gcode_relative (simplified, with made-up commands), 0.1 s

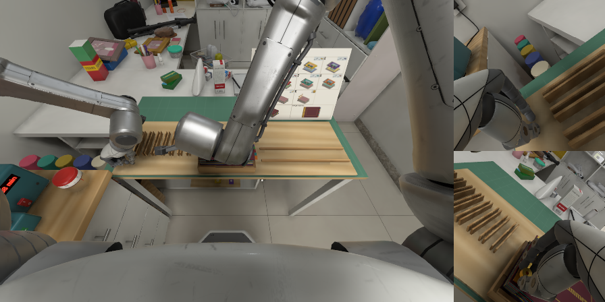R 419 86 112, -1 1 -100, 99 11 -1, 8, tips 16 38 134, 26 62 135, 7 62 135, -11 46 60. L 431 386 24, 0 0 -100, 0 -100 0, 0, tips 17 -41 133, 18 -62 134, 7 -47 79, -11 -44 69. Base. Head 0 55. Camera 125 1 537, 57 0 -82, 0 -100 0

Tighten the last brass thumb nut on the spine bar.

T1 G91 G1 X-0.6 Y0.4 Z0.0 A0.0 B0.1 C-1.3 S0.0
T2 G91 G1 X0.0 Y0.0 Z0.0 A0.0 B0.0 C0.0 S3.1
M100 (base) 0.0 -0.2 -0.1
